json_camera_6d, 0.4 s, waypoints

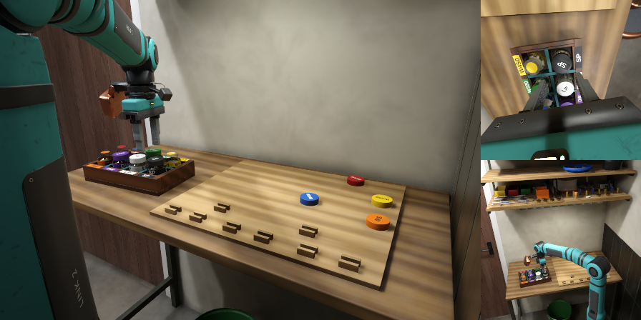R -245 -44 823, 2 95 31, -36 30 -88, 55. Camera 331, -2 -95 -31
{"arm": {"position": [-0.245, -0.044, 0.823], "rotation": [0.933, 0.092, -0.349, -0.360, 0.297, -0.884], "gripper": 0.055}}

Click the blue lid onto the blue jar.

{"arm": {"position": [-0.097, -0.034, 0.770], "rotation": [0.932, 0.089, -0.350, -0.361, 0.297, -0.884], "gripper": 0.055}}
